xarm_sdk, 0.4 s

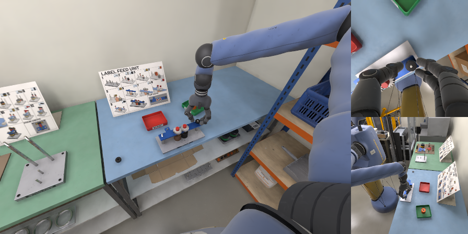R 629 -326 107, 0 0 -100, -48 -88 0, 30, tips 0 -26 176, 15 26 178, -15 26 178. Base. Camera 134 -33 674, 68 -22 -70, -32 -95 0
arm.set_servo_cartesian([629.2, -325.6, 106.8, 179.9, 0.2, -28.6])
arm.set_gripper_position(165)
arm.move_thumb(0.0, -26.3, 175.6)
arm.move_index(15.2, 26.0, 178.2)
arm.move_middle(-15.2, 25.7, 178.0)
base.move(0.0, 0.0, 0.0)

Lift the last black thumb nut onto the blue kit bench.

arm.set_servo_cartesian([630.7, -327.8, 106.9, 179.9, 0.0, -73.6])
arm.set_gripper_position(185)
arm.move_thumb(0.0, -28.3, 176.7)
arm.move_index(15.2, 27.3, 178.2)
arm.move_middle(-15.2, 27.1, 178.0)
